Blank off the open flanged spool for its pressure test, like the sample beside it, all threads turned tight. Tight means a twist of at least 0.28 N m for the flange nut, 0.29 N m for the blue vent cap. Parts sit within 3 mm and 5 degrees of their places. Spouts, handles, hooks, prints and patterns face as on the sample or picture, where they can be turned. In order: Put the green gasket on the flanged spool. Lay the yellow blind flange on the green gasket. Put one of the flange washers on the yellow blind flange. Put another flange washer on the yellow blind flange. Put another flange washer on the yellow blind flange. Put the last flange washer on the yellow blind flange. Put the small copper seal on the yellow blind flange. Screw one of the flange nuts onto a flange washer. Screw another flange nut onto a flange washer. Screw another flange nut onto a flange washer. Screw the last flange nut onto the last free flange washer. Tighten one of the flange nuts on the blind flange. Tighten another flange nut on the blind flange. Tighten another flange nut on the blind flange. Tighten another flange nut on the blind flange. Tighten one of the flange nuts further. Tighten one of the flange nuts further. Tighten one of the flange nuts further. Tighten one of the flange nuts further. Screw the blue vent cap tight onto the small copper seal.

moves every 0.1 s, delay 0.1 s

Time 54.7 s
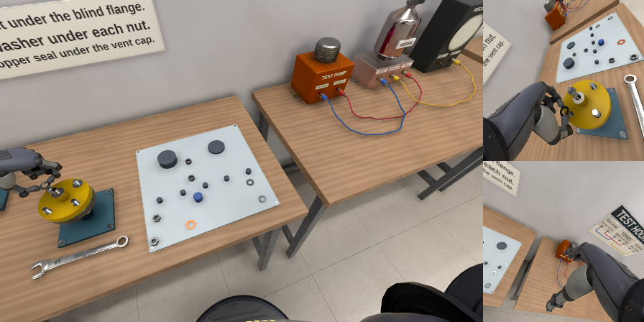C552 R554522353500600500483500599096t515488623i521606624m504606625r487607622l472604602e616518295 L380617326500600500433500425009t518471607i518437608m506455564r490458557l478459552e361552233

L500503499
L500505498
L501505499
L501505500
L500505500
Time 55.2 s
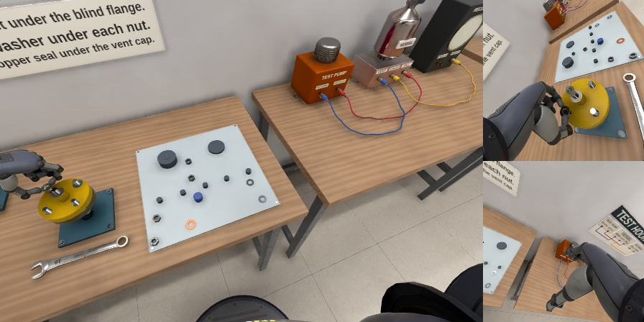C552 R554522353500600500483500599096t515488623i521606624m504606625r487607622l472604602e616518295 L380619326500600500433500425009t518471607i518437608m506455564r490458557l478459552e361552233

L500506500
L500507500
L500507500
L500505500
L500503500
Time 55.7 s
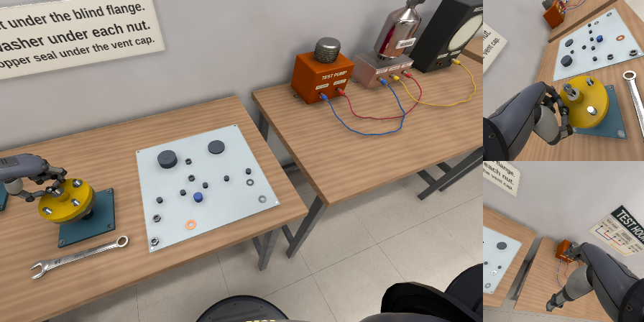C552 R554522353500600500483500599096t515488623i521606624m504606625r487607622l472604602e616518295 L380622326500600500433500425009t518471607i518437608m506455564r490458557l478459552e361553234

hold
hold
hold
Lt500499500i501503499
Lt499500500i500501500
Lt500502500i500498500
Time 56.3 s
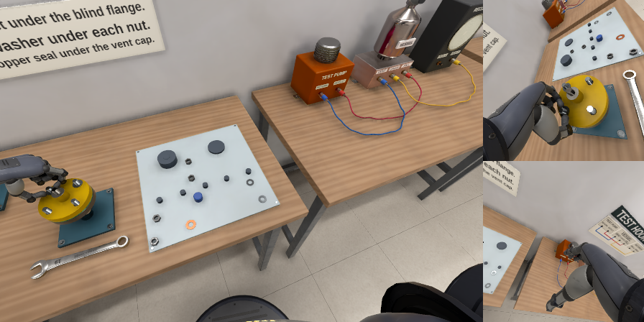C552 R554522353500600500483500599096t515488623i521606624m504606625r487607622l472604602e616518295 L380623326500600500433500425009t518471607i518437608m506455564r490458557l478459552e361553234

Lt500503500i499497500
Lt500505500i499494500m500500501r500500501l500500501
Lt500505500i499493500m500501505r500500503l501502503
Lm500501507r500501504
Li500497499m500501507l501502503
